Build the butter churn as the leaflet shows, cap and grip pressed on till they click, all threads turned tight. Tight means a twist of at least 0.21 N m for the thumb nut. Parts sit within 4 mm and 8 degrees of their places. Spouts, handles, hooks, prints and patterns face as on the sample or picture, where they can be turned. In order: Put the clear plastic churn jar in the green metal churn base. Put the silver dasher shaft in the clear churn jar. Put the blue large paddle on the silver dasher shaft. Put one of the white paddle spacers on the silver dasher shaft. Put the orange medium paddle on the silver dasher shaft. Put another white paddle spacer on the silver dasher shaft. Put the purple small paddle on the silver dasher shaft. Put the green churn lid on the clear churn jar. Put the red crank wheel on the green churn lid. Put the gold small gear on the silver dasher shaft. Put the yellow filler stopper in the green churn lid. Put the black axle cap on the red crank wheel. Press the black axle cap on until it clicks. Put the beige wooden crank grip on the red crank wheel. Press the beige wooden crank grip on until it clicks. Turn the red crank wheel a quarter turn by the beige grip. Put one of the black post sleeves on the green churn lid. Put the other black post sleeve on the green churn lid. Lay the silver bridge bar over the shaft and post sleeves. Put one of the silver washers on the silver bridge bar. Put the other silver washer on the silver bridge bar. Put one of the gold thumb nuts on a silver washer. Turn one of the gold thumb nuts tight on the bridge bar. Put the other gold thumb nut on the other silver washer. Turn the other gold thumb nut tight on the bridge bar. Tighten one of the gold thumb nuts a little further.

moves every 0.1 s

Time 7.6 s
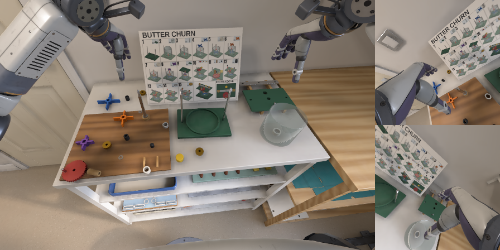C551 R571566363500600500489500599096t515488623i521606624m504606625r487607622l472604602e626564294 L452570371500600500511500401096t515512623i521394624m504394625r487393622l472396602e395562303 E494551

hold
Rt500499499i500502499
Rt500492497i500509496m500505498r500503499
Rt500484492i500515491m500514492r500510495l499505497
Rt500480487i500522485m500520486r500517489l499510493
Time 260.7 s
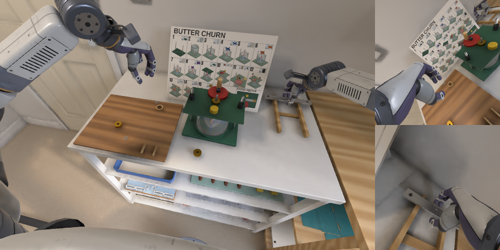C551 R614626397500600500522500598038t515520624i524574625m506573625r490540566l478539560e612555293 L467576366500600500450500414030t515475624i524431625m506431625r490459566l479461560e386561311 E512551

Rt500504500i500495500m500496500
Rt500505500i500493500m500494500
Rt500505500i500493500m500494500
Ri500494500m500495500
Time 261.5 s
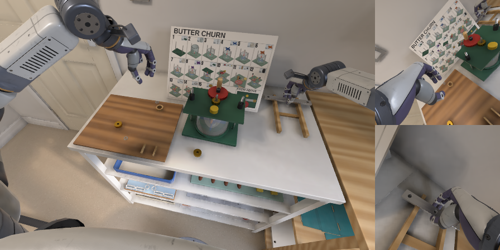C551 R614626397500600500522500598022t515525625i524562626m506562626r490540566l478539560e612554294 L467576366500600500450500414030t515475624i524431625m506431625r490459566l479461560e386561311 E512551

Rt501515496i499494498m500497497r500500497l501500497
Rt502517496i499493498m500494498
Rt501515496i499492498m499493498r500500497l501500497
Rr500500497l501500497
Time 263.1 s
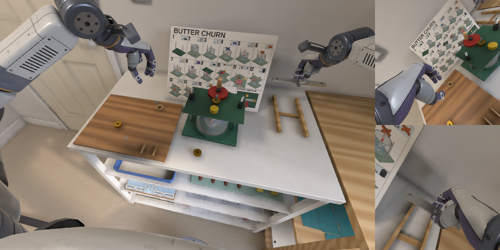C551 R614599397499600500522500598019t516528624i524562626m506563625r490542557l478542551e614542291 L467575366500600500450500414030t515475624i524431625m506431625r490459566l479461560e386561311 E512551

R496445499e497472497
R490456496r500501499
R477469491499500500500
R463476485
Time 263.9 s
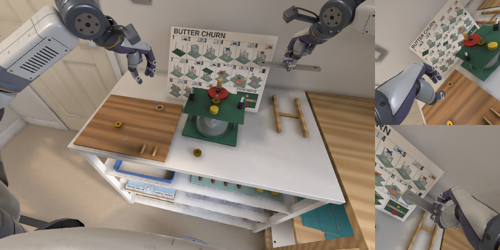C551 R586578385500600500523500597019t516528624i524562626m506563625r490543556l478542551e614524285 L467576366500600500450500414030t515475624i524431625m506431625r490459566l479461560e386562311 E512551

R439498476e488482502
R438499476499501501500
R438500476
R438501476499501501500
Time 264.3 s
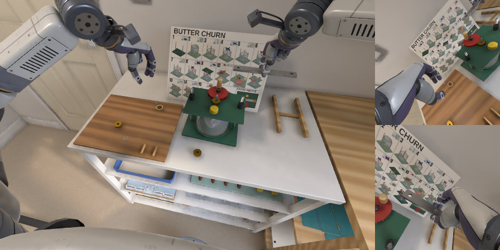C551 R561578376499600499524501597019t516528624i524562626m506563625r490543556l478542551e609517287 L467576366500600500450500414030t515475624i524431625m506431625r490459566l479461560e386561311 E512551

R438503476499501500500e475486512
R439504476499501500500e470486514
R441506477e469488514
R443509478499501501500e468492515
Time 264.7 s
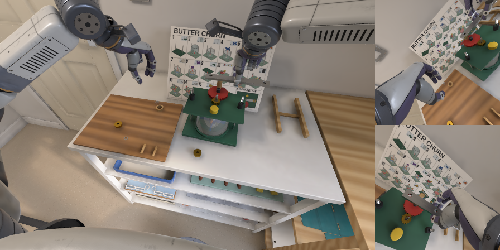C551 R537579366499600499526501597019t516528624i524562626m506563625r490543556l478542551e598512292 L467576366500600500450500414030t515475624i524431625m506431625r490459566l479461560e386561311 E512551

R453509482
R466509486
R480507492
hold
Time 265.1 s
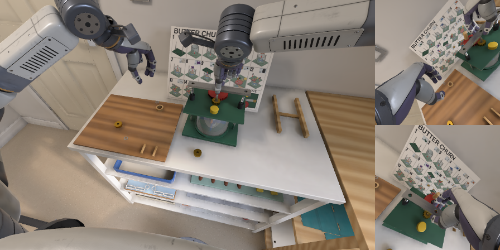C551 R525583362499600498526502596019t516528624i524562626m506563625r490543556l478542551e589511296 L467576366500600500450500414030t515475624i524431625m506431625r490459566l479461560e386561311 E512551

hold
Rt500514496
hold
R500500500
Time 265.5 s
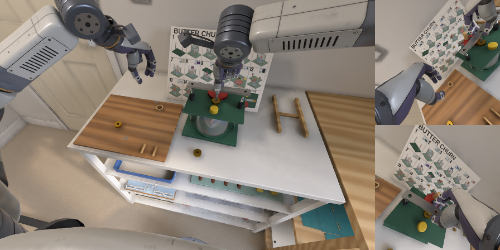C551 R525583361499600498526502596019t515528624i524562626m506563625r490543556l478542551e588511296 L467576366500600500450500414030t515475624i524431625m506431625r490459566l479461560e386561311 E512551

R500505500501500501500
R500509499502499502500
R500511499
R500508500
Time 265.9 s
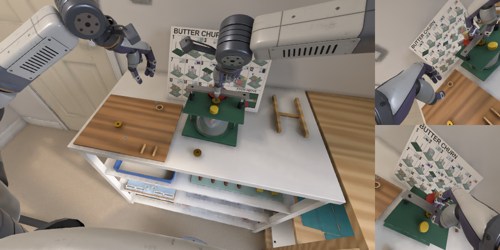C551 R525586361497600500525501597019t515528624i524562626m506563625r490543556l478542551e589513297 L467576366500600500450500414030t515475624i524431625m506431625r490459566l479461560e386561311 E512551

hold
hold
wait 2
R500499500500500501500
R501498500501500502500
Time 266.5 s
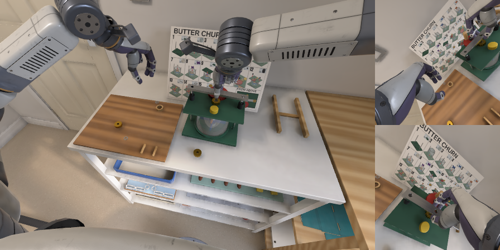C551 R525587361497600500525501597019t515528624i524562626m506563625r490543556l478542551e590513297 L467576366500600500450500414030t515475624i524431625m506431625r490459566l479461560e386561311 E512551

R501498500
hold
R499500500499500498500
R498501500499500497500
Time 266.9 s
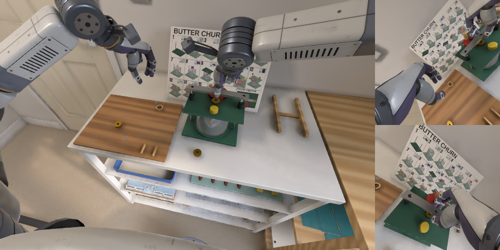C551 R525586361496600500525501597019t515528624i524562626m506563625r490543556l478542551e590514297 L467576366500600500450500414030t515475624i524431625m506431625r490459566l479461560e386561311 E512551

R498502500499500497500t502515496i498492497
R499502500499500497500
R500502500
hold
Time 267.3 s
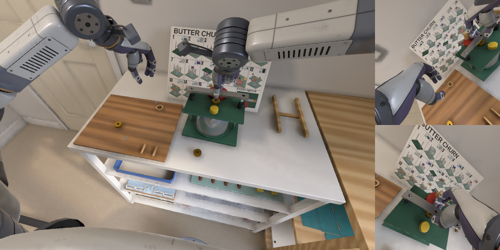C551 R525587361500600499525501597019t515528624i523562625m506563625r490543556l478542551e588513298 L467576366500600500450500414030t515475624i524431625m506431625r490459566l479461560e386561311 E512551

hold
hold
R500506500
R500512500e498503503
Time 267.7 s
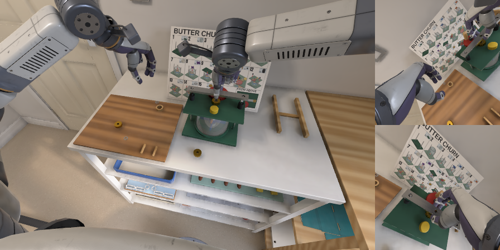C551 R525588362500600499525501597019t515528624i523562625m506563625r490543556l478542551e588514298 L467576366500600500450500414030t515475624i524431625m506431625r490459566l479461560e386561311 E512551

R500515500e498503503
R500511500
R500506500
hold
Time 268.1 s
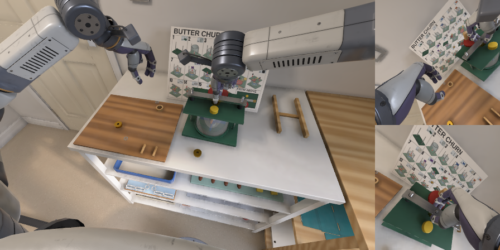C551 R525593361500600499525501597019t515528624i523562625m506563625r490543556l478542551e587515299 L467576366500600500450500414030t515475624i524431625m506431625r490459566l479461560e386561311 E512551

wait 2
Rt501508498i500496499m500497499
Rt500499500i500499500m500499500
Rt500498500i500502500m500502500
Rt500496500i500504500m500504500
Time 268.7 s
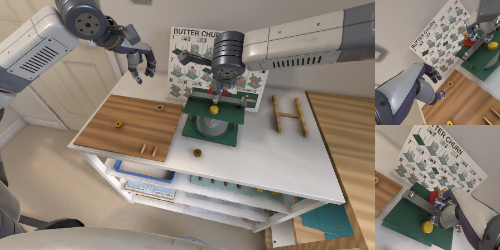C551 R525593362500600499525501597023t515526625i523564625m506564625r490543556l478542551e587515299 L467576366500600500450500414030t515475624i524431625m506431625r490459566l479461560e386561311 E512551

Rt500494500i500509500m500509500r500499502l500499501
Rt500495500r500498506l501497503
Rt500498500r500499505l500499504
Rr500499503l500499503
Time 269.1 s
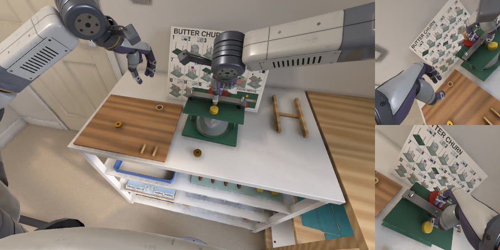C551 R525593362500600499525501597036t515521624i523572626m506572625r490541561l478540554e587515299 L467576366500600500450500414030t515475624i524431625m506431625r490459566l479461560e386561311 E512551

Rr500500502l500501504
Rr500500502l501499504
Rr500500502l501499504
Rr500500502
Rr500500502
